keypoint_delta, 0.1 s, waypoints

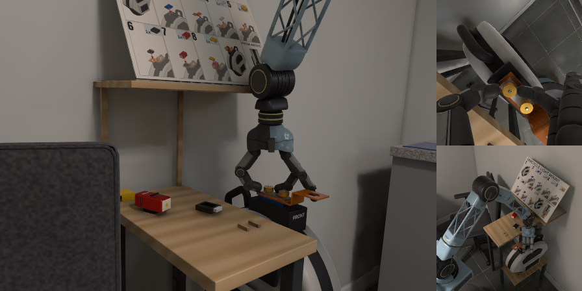R 136 238 825, 5 99 11, 100 -4 -9, 30, tips 0 -28 157, 30 113 167, 0 24 159, -30 109 169. Base. Camera 1059, 1 15 99, 100 -3 0

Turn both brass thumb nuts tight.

R500500501495501499505500499t500498501i500508493m500503501r500510493 B500500499
